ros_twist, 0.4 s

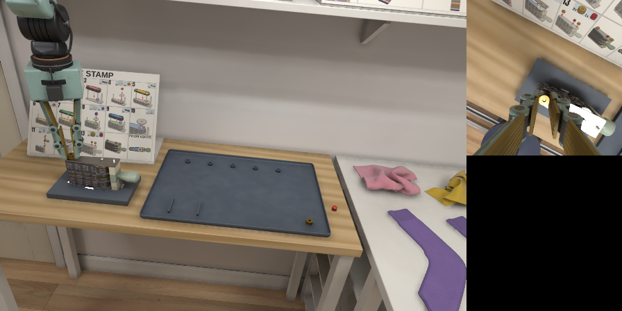R 698 73 129, 0 0 -100, 36 -93 0, 18. Base. Camera -104 -395 644, 86 1 -52, 6 -100 8

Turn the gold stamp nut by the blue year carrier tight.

twist: {linear: {x: 0.000, y: 0.000, z: 0.000}, angular: {x: 0.00, y: 0.00, z: 0.00}}
gripper: {position: 0.033}
cmd_vel: {linear: {x: 0.000, y: 0.000}, angular: {z: 0.000}}
